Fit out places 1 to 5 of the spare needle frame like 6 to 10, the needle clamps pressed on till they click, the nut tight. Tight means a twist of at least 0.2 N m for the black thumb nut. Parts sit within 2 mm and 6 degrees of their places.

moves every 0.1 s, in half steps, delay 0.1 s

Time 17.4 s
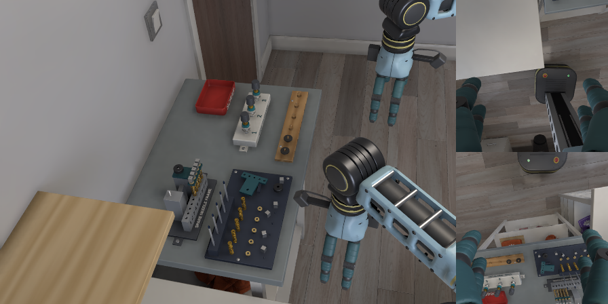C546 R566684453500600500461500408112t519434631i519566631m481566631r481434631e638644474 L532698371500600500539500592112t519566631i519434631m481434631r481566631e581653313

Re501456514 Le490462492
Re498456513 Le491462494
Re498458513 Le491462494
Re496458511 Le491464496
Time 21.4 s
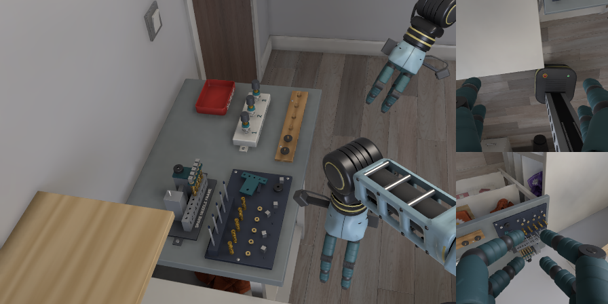C546 R562689456448579467476450417014t519485630i519515630m481515630r481485630e657639512 L532697371500600500539500592112t519566631i519434631m481434631r481566631e574626309

R506498501i500502501m500502501r500498501
Ri500501501m500501501r500499501
hold
hold
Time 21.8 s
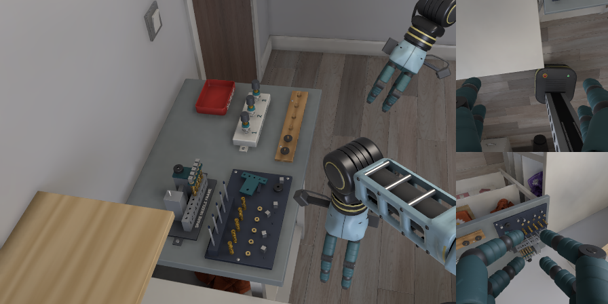C546 R562689457448579467476450417018t519483631i519517631m481517631r481483631e658639512 L532697371500600500539500592112t519566631i519434631m481434631r481566631e574626309

hold
R498496500501498504500
R489494506504496511500
R474488515511492522500
R460480526519488535500
R448468535528482548500
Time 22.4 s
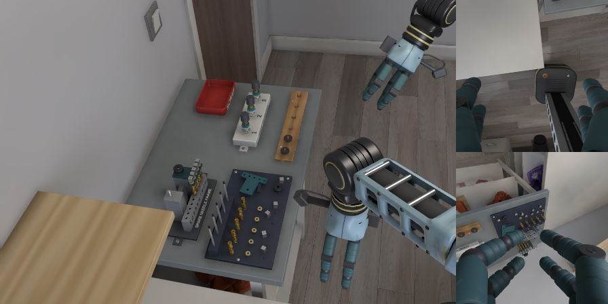C546 R559687458442575469483451414018t519483631i519517631m481517631r481483631e658640512 L532697371500600500539500592112t519566631i519434631m481434631r481566631e574626309

R441456542536478558500e506526511
R438444547546472568500e509534513
R439434551558468578500e513536514
R445424552570466586500e515538513
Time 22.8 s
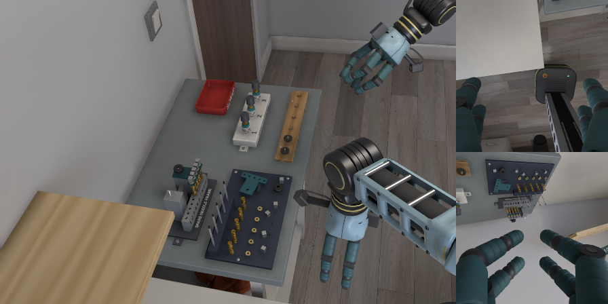C546 R547679466422557474512472405018t519483631i519517631m481517631r481483631e659643514 L532697371500600500539500592112t519566631i519434631m481434631r481566631e574626309

R458418547581464590500e519538513
R475418538594460592500e523544514
R496428529606460591500e525544511
R514446520615460589500
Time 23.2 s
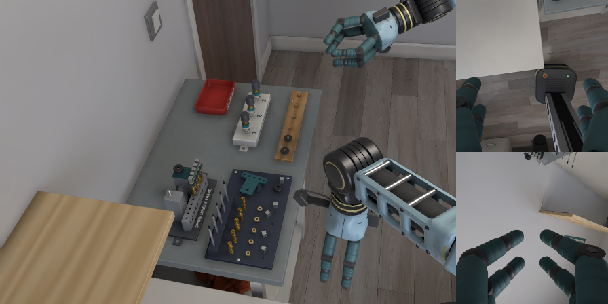C546 R539664474406522473533535412018t519483631i519517631m481517631r481483631e662650516 L532697371500600500539500592112t519566631i519434631m481434631r481566631e574626309

R533470510625458585500
R545502503634458578500
R555536499638456569500e538540505
R564572502640456558500e533538502
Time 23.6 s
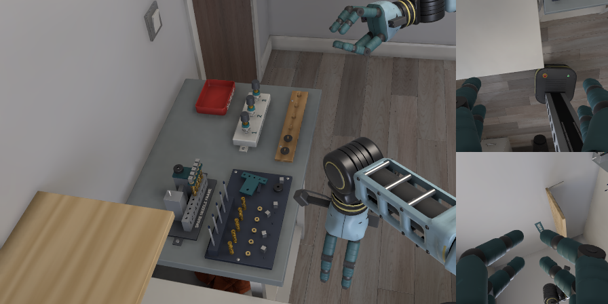C546 R544660476410501456513596475018t519483631i519517631m481517631r481483631e668657518 L532697371500600500539500592112t519566631i519434631m481434631r481566631e574626309

R567604511640454546500e535536501
R571628527636454536500
R574642545629454523500
R575648561623454512500
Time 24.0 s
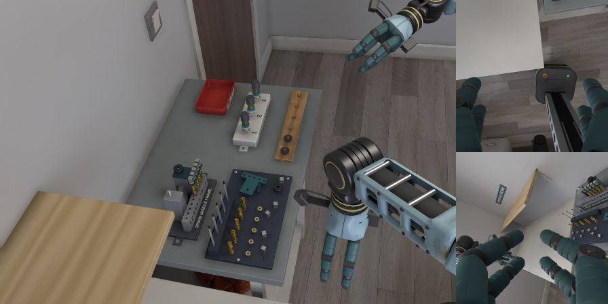C546 R556679478422522441481581555018t519483631i519517631m481517631r481483631e675663518 L532697371500600500539500592112t519566631i519434631m481434631r481566631e574626309

R578644574613456502500
R577632583600460492500
R576614585587464487500
R570594584574470483500
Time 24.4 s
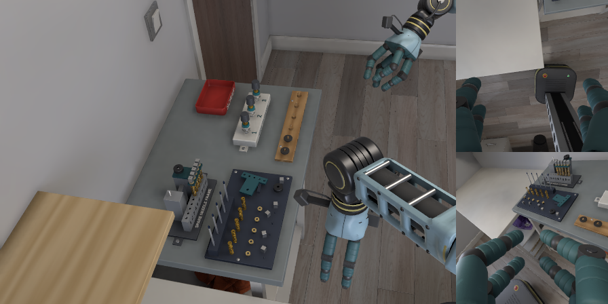C546 R570705492437559450460530586018t519483631i519517631m481517631r481483631e681666517 L532697371500600500539500592112t519566631i519434631m481434631r481566631e574626309

R561574573560474484500
R550554557546480485500
R534534540532488488500
R520518520517494493500
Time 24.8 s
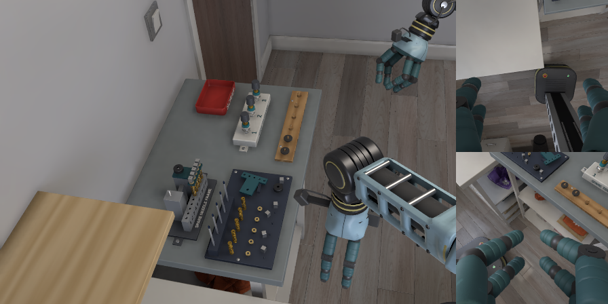C546 R581719505449579466448503585018t519483631i519517631m481517631r481483631e685667516 L532697371500600500539500592112t519566631i519434631m481434631r481566631e574626309

R508506509507498496500
hold
hold
hold
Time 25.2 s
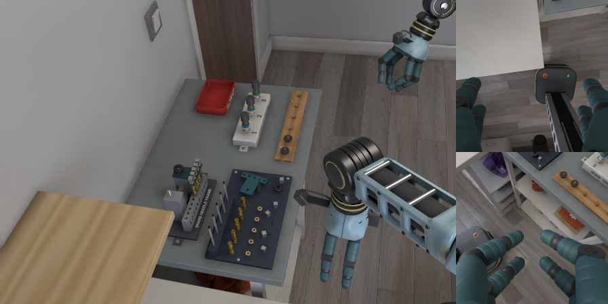C546 R582720507452582469446500584018t519483631i519517631m481517631r481483631e685667516 L532697371500600500539500592112t519566631i519434631m481434631r481566631e574626309

hold
hold
R501498496
hold
R501498496
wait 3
B501499503
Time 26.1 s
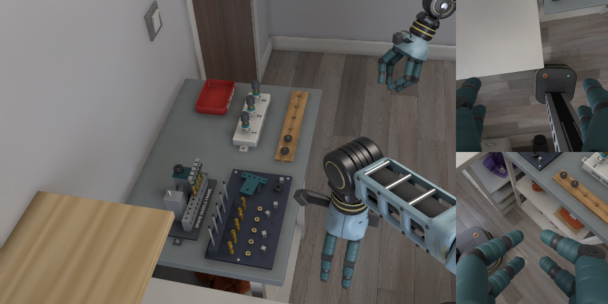C546 R582720507452582469446500584018t519483631i519517631m481517631r481483631e685667516 L532697371500600500539500592112t519566631i519434631m481434631r481566631e574626309

B505498511
B511495522
B517492533
B522490544
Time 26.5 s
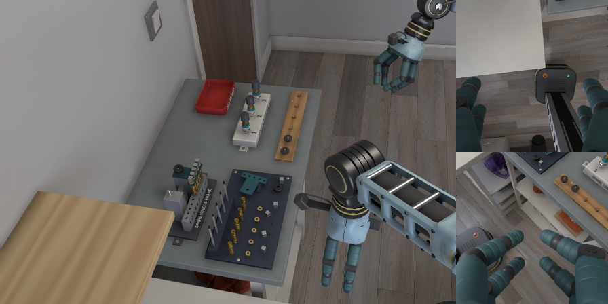C546 R577720506452582468444500583018t519483631i519517631m481517631r481483631e679667518 L532697368500600500536500593112t519566631i519434631m481434631r481566631e575626308

B527489554
B530487562
B533486568
B536485573
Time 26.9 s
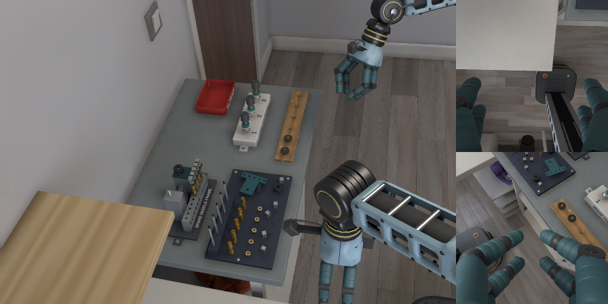C546 R551720500458582460431500573018t519483631i519517631m481517631r481483631e649667528 L527697358500600500520500598112t519566631i519434631m481434631r481566631e580626305

B538485577
B539484578
B538484577
B537485574
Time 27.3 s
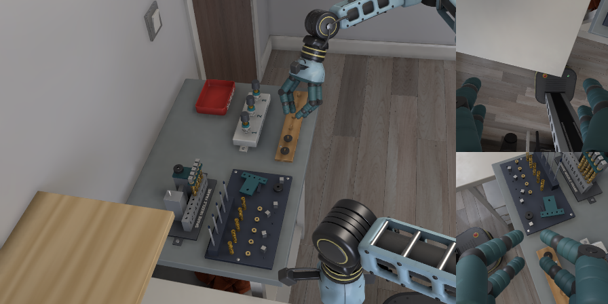C546 R515720484469582452417500555018t519483631i519517631m481517631r481483631e605667534 L524697340500600500497500600112t519566631i519434631m481434631r481566631e588626301

B535486570
B532487565
B528488558
B523490548
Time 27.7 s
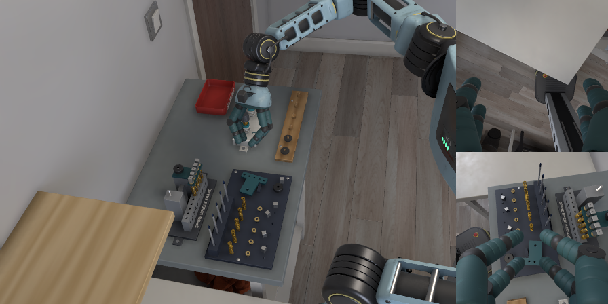C546 R485720463480582446407500536018t519483631i519517631m481517631r481483631e563667531 L525697324500600500476500597112t519566631i519434631m481434631r481566631e597626299

B518492538
B513494527
B508496515
hold
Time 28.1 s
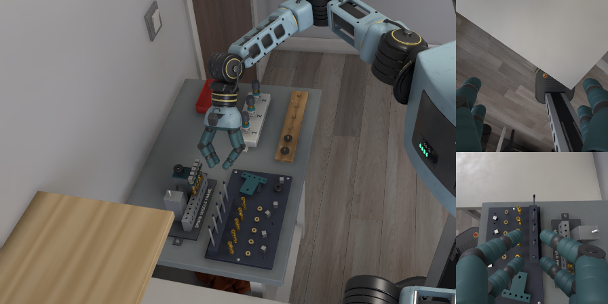C546 R471720447486582444403500524018t519483631i519517631m481517631r481483631e540667525 L528697315500600500464500593112t519566631i519434631m481434631r481566631e602626298

hold
hold
hold
hold
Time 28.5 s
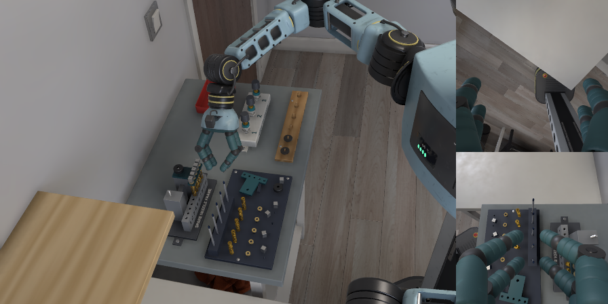C546 R471720447487582444403500524018t519483631i519517631m481517631r481483631e538667524 L528697314500600500464500593112t519566631i519434631m481434631r481566631e602626299

R500514500
R502528502
R505540503
R505542503
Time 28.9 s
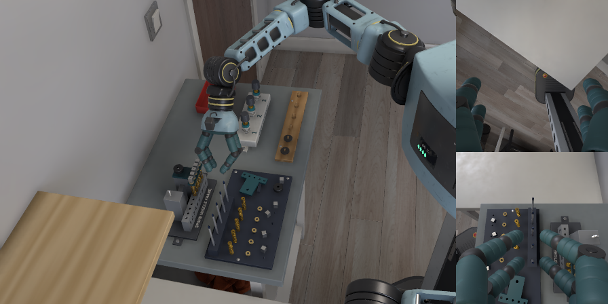C546 R470722446487582444403500523018t519483631i519517631m481517631r481483631e538667524 L528697314500600500464500593112t519566631i519434631m481434631r481566631e602626299

R505542503
R502542502
R502542502
R502542502
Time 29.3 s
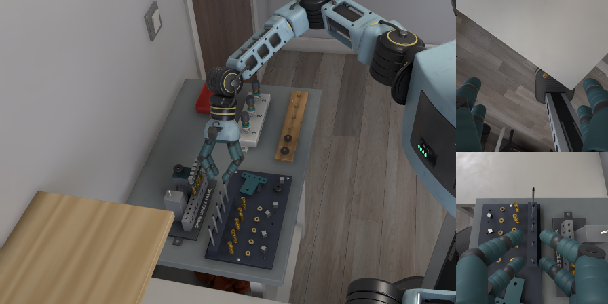C546 R470730447487582444403500523018t519483631i519517631m481517631r481483631e537668523 L528697314500600500464500593112t519566631i519434631m481434631r481566631e602626299

R502540502
R502538502
R504526501
hold
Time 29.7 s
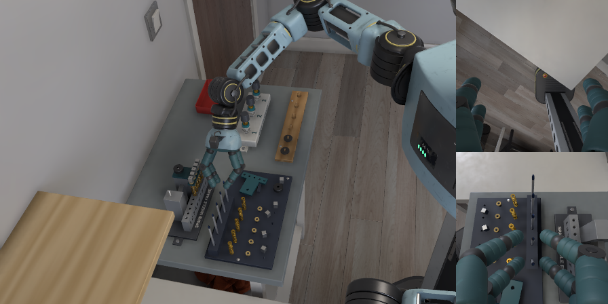C546 R470738447487582444403500523018t519483631i519517631m481517631r481483631e535669522 L528697314500600500464500593112t519566631i519434631m481434631r481566631e602626299

hold
hold
Rt500504500i500495500m500495500r500505500
hold
Rt500505500i500494500m500494500r500506500
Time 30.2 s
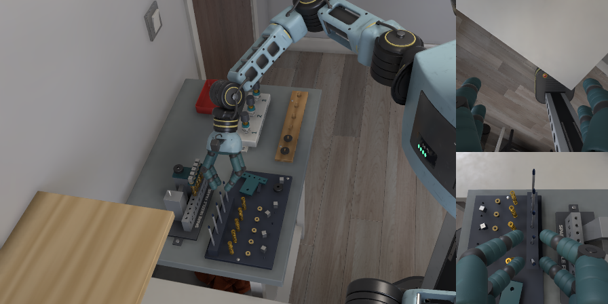C546 R471740447487582444403500523016t519484631i519516631m481516631r481484631e535669522 L528697314500600500464500593112t519566631i519434631m481434631r481566631e602626299

Rt500505500i500494500m500494500r500506500
Rt500505500i500494500m500494500r500506500
Rt500505500i500494500m500494500r500506500
R502496500t500505500i500495500m500499500r500501500
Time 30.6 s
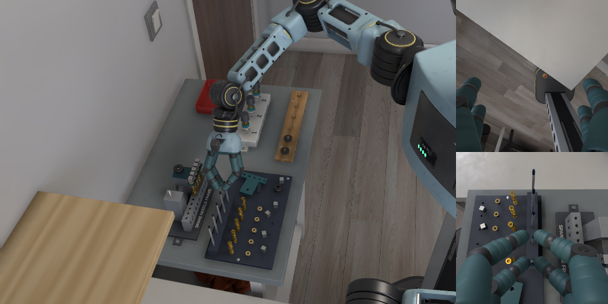C546 R471740447487582444403500524003t519490631i519509631m481509631r481491631e535669522 L528697314500600500464500593112t519566631i519434631m481434631r481566631e602626299

R502480500t500501500i500498499m500497499r500503499
R502464500t500503498i500494497m500492496r500508496
R502448500t500502498i500495497m500493497r500507497
R500444500
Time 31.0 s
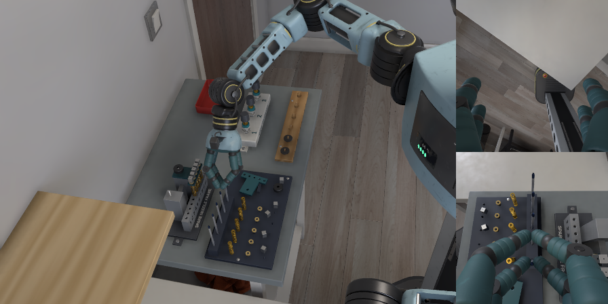C546 R470737447487582444403500524000t519493631i519506631m481509632r481491632e536669523 L528697314500600500464500593112t519566631i519434631m481434631r481566631e602626299

R480448500
R455458499
R422478497
R402494497
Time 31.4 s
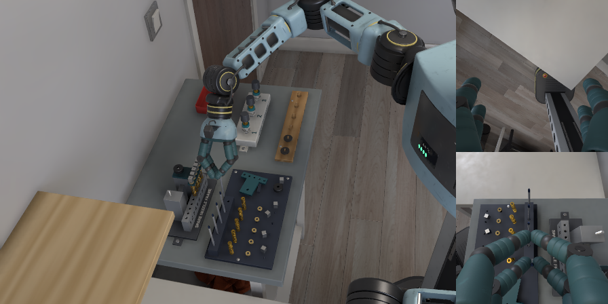C546 R467728447487582444403500523000t519493630i519506631m481508632r481492632e535668522 L528697314500600500464500593112t519566631i519434631m481434631r481566631e602626299

R404506501e431492448
R425508503500502502500e447494458
R458504502e470496473
Re486500489
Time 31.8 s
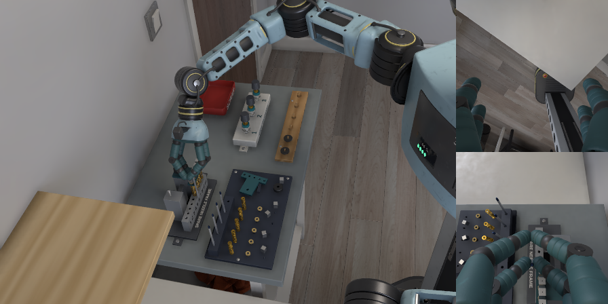C546 R450728447488582444403501523000t519493630i519506631m481508632r481492632e524666514 L528697314500600500464500593112t519566631i519434631m481434631r481566631e602626299

R498498500
Rt500501499i500497498
hold
hold
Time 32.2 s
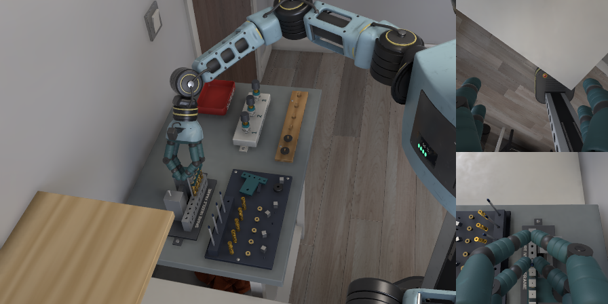C546 R448728447486582444403500524000t519492630i519506630m481508632r481492632e522666512 L528697314500600500464500593112t519566631i519434631m481434631r481566631e602626298

Ri500497499
Rt500502500i500496499
hold
R504502501
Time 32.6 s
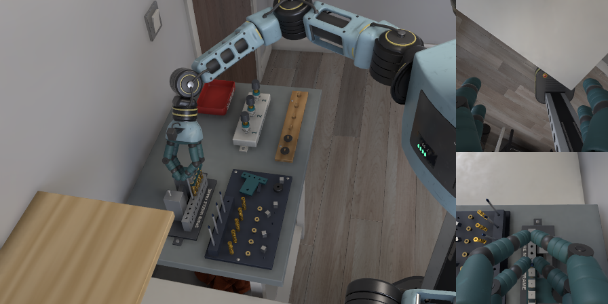C546 R448728447486582444403500524000t519492630i519505630m481508632r481492632e522666512 L528697314500600500464500593112t519566631i519434631m481434631r481566631e602626299

R505508503
R505518503
R502526502
R502534500
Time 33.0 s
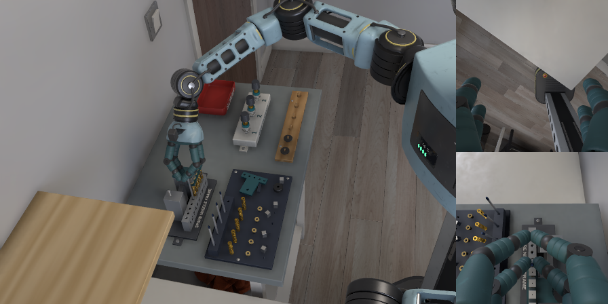C546 R448730448486582444403500524000t519492631i519505631m481508632r481492632e522667513 L528697314500600500464500593112t519566631i519434631m481434631r481566631e602626299

R502538498
R504538497
R504532497
R504522499
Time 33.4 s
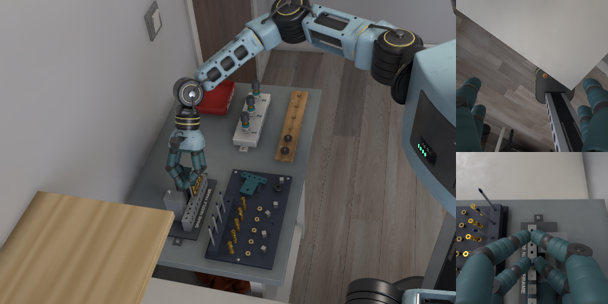C546 R448737447486582444403500524000t519492631i519505631m481508632r481492632e521668511 L528697314500600500464500593112t519566631i519434631m481434631r481566631e602626299

hold
hold
hold
Ri500497498
Rt500499499i500500499m500497498r500503498
